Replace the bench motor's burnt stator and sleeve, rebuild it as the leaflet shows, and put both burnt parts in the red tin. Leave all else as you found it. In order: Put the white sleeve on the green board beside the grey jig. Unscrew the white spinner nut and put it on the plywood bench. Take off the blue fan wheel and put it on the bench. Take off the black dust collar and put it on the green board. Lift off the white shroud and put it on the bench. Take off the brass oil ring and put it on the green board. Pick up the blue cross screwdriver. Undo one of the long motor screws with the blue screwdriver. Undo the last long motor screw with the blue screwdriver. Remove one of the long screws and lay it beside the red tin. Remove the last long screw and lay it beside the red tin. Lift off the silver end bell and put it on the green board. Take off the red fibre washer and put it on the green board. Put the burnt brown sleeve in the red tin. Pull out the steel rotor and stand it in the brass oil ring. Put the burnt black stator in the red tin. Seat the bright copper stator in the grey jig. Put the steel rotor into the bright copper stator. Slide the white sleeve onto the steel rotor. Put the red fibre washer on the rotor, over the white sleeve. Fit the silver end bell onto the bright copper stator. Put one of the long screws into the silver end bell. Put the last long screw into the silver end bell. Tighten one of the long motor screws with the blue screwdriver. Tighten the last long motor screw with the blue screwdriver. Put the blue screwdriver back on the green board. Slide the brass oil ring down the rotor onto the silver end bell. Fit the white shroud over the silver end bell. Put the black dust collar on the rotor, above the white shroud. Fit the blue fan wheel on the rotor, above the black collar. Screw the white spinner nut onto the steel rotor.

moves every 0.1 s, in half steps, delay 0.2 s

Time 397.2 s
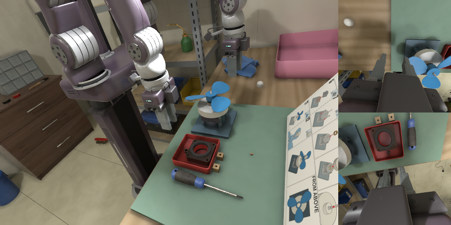C535 R479583354500600500455500411026e460460366 L546583411500600500442500419042e510472439

L576546570499490498500
L576544570501492497500
R498498501 L574544571501492497500
L572548567501490497500
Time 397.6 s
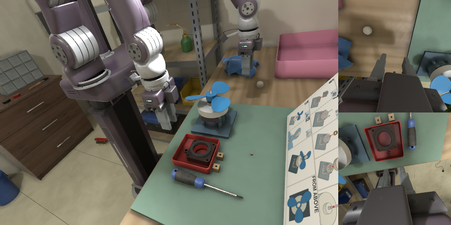C535 R480583354500600500455500411026e460460366 L562592426499600499448499415042e522481446

L563560559501492497500
L552568547501494497500
L529554527
L509530508
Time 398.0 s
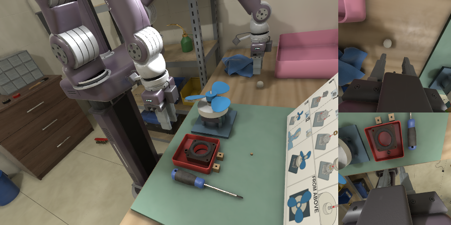C535 R480583354500600500455500411026e460460366 L577602439499600499453499411042e532493453

L498510501
hold
hold
hold
